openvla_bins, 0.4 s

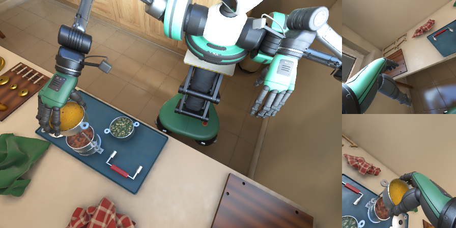R -299 12 501, -15 64 75, -41 66 -64, 95, tips 14 -6 125, 22 104 124, 4 104 125, -12 102 121, -28 100 105. L 266 -53 525, -8 49 87, 30 -82 48, 96, tips 15 12 123, 21 -106 124, 4 -106 125, -13 -107 122, -28 -104 102. Base. Camera 710, 7 -49 -87

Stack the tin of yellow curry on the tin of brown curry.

113 128 127 127 131 134 211 128 128 128 128 128 128 128 128 128 128 128 128 128 128 128 128 128 128 128 128 128 255 128 128 128 128 128 128 128 128 128 128 128 128 128 128 128 128 128 128
